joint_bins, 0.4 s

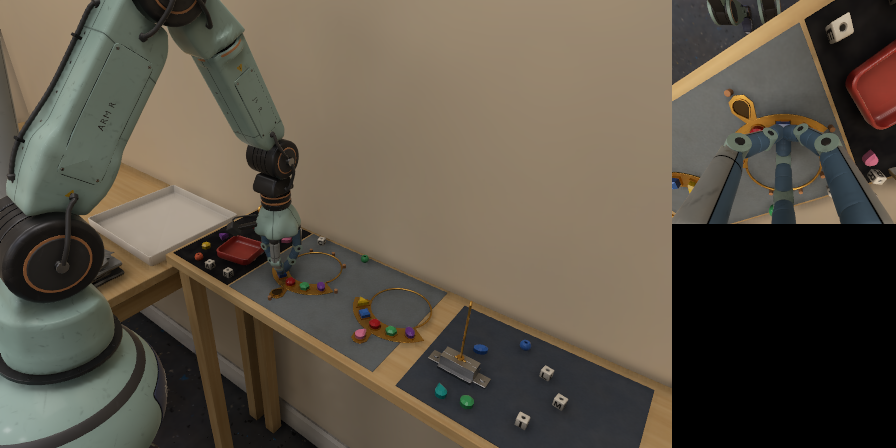R joints -21 23 125 -6 25 -31, 354 141 29, 1 0 -100, 54 84 1, 0, tips 0 -8 147, 6 3 146, -6 3 148. Torso joints 287. Camera 93 -640 608, 39 77 -50, 89 -45 0

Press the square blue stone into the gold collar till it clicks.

128 135 126 126 122 130 0 128 130 126 126 127 126 131 127 126 127
